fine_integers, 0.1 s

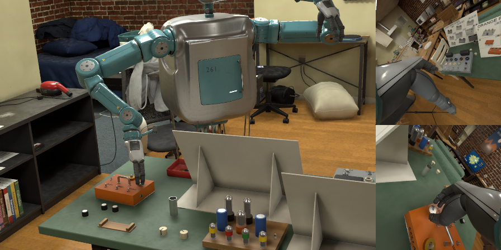R 385 -469 76, 0 -1 -100, 95 -31 0, 28, tips 15 25 124, 24 69 125, 6 69 125. L 415 315 492, 0 0 -100, -100 0 0, 96, tips 15 12 123, 21 -106 124, 4 -106 125. Base. Camera 1996 -953 807, -88 37 -31, 41 91 -6
38496,-46928,7588,25351,18437,-142,2825,1530,2531,12392,2352,6859,12541,623,6853,12518,41473,31495,49185,22204,-22214,9,9600,1518,1200,12309,2118,-10566,12424,409,-10620,12530,0,0,0

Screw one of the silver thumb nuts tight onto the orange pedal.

38465,-46870,7560,22226,22259,-174,2958,1539,2486,12394,2351,6927,12540,588,6850,12482,41486,31532,49173,22205,-22213,0,9600,1519,1200,12309,2118,-10566,12424,409,-10620,12530,12,4,1
